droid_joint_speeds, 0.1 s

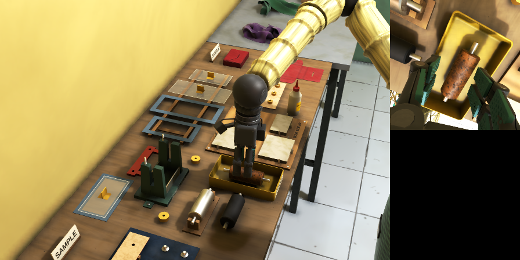R joints 129 39 63 124 114 74 65, 571 -86 74, 0 1 -100, 16 -99 -1, 57. Torso joints 441. Camera 311 946 931, 30 -76 -58, -93 -36 0

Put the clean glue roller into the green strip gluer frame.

[-0.22, -0.29, 0.30, -0.30, 0.02, 0.12, -1.53, 0.46, 0.000]
